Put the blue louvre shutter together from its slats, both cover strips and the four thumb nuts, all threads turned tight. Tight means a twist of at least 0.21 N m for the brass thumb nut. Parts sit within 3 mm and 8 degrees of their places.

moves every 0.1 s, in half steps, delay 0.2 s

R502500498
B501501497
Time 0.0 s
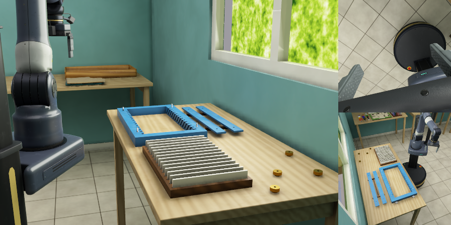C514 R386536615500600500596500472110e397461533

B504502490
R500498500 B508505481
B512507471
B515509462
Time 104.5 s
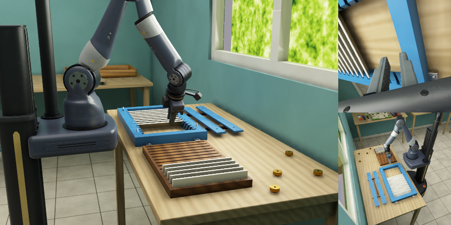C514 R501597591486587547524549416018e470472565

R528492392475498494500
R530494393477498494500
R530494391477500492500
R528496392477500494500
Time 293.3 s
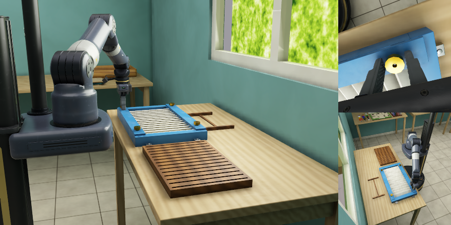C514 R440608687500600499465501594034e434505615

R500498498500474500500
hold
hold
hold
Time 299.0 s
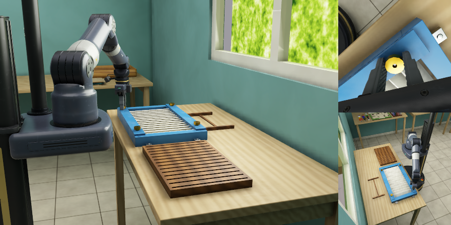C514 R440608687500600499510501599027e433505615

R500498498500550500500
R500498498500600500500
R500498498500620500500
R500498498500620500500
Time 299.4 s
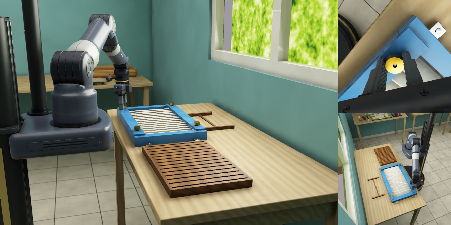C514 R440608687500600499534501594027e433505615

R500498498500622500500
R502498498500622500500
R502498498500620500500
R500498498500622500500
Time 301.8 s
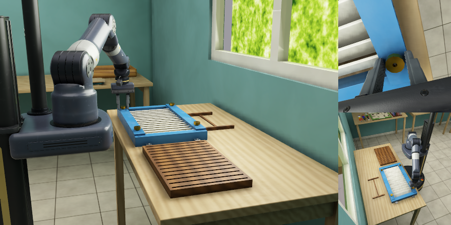C514 R440608687500600499406500466034e434505615

R500498498500388500500
R500498498500386500500
R500498498500388500500
R500498500500386500500
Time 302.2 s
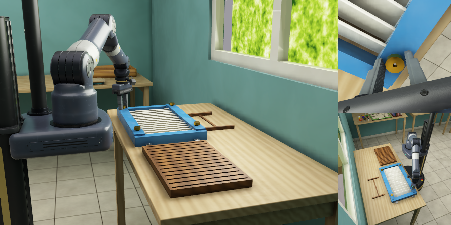C514 R440608687500600499463499407034e434505615

R500498500500388500500
R500500498500388500500
R500500496500388500500
R500498498500386500500
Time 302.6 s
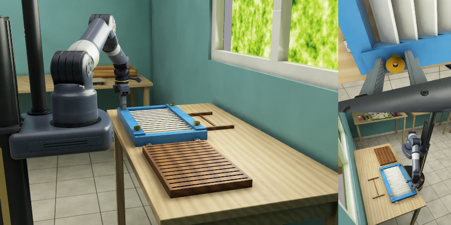C514 R440608687500600499545499411034e434505615

R498498498500386500500
R500498498500388500500
R500498498500388500500
R500498498500388500500
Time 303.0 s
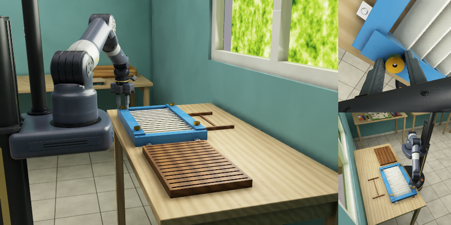C514 R440608687500600500597500474034e433505615

R500498498500388500500
R500498498500388500500
R500498498500386500500
R500500498500388500500
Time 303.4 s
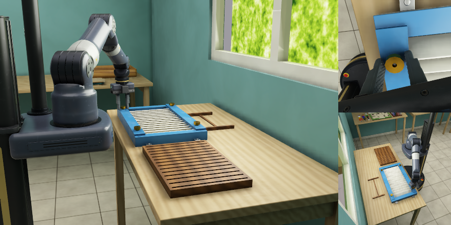C514 R440608687500600500584500555034e434505615

R500500498500388500500
R500498498500396500483
R500498498500434500500
R500498496500476500500
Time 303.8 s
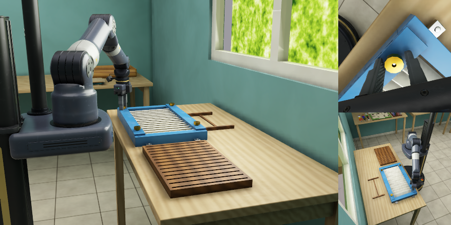C514 R440608687500600499516501599034e434505615

hold
hold
hold
R500498498500548500500
R500498498500594500500
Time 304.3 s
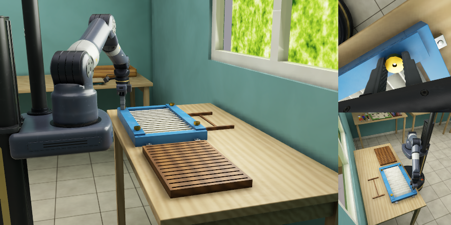C514 R440608687500600499496501600025e434505615

R500498498500610500500
R500498498500612498500
R500498498500614498500
R500498498500612500500
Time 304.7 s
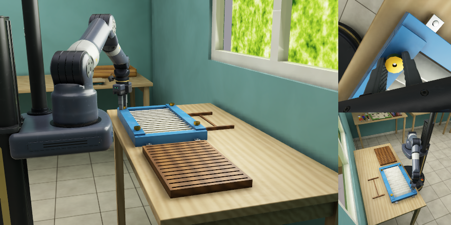C514 R440608687500600499548501588025e434505615

R500498498500614500500
R500498498500614500500
R500498498500612500500
R500498498500612500500
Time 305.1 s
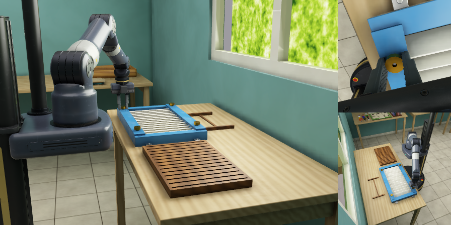C514 R440608687500600499595500532025e434505615

R500498498500612500500
R500498498500614500500
R500498498500612500500
R500498498500614500500
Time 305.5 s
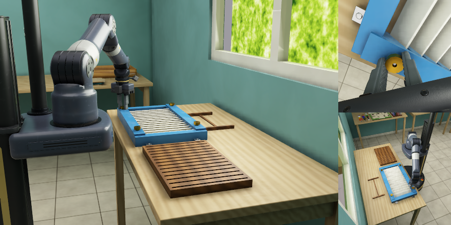C514 R440608687500600499587500451025e434505615

R500498498500614500500
R500498498500612500500
R500498500500612500500
R500498500500612500500
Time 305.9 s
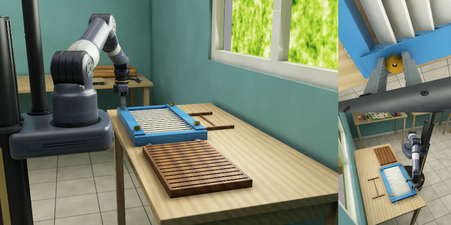C514 R440608687500600500512500401025e434505615

R500498500500612500500
R500498500500606500500
R500498500500568500500
R500498500500526500500
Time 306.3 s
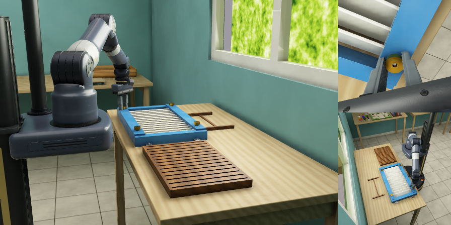C514 R440608686500600500435500424025e434505615

hold
hold
R500498500502526500500
R500498500502548500500
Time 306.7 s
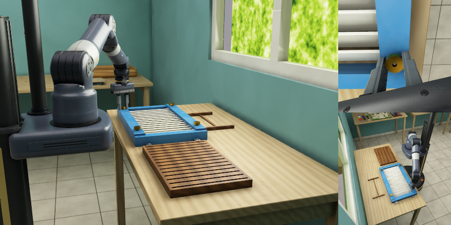C514 R440608687500600499415500447026e434505615

R502498498500536500500
hold
R500498498500504500500
hold
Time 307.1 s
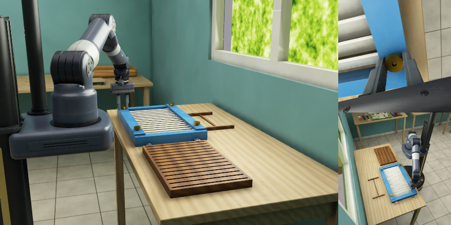C514 R440608687500600500406500466027e434505615

hold
R500498498500502500510
R502498498500502500509
hold
hold
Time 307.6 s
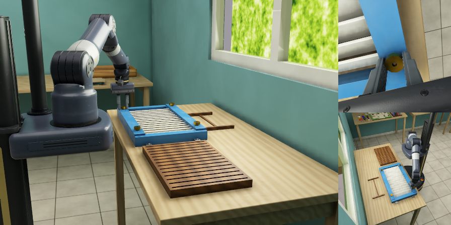C514 R440608687500600499406500467028e434505615

hold
hold
R498474498
R498448496500500500534
R499422490
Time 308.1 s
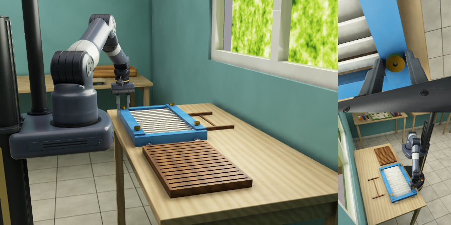C514 R441607687500600499405500468036e434505615

R499410482
R498402472
R495410462
R495422460
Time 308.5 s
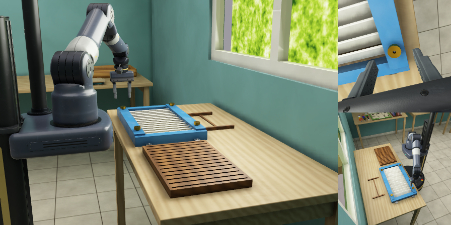C514 R440590684500600500405500468063e433495610

R495440464
R498468478
hold
hold
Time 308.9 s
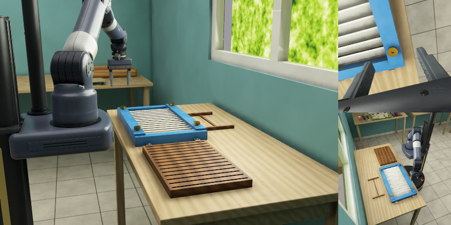C514 R439577678500600500405500468070e432481602

hold
R500498498
hold
hold
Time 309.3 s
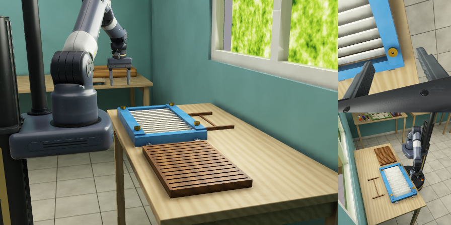C514 R439575677500600499405500468070e432480601

hold
hold
hold
hold
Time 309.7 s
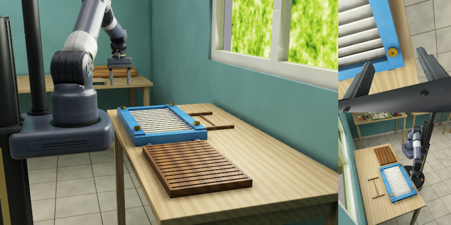C514 R439575677500600499405500468070e432480601

hold
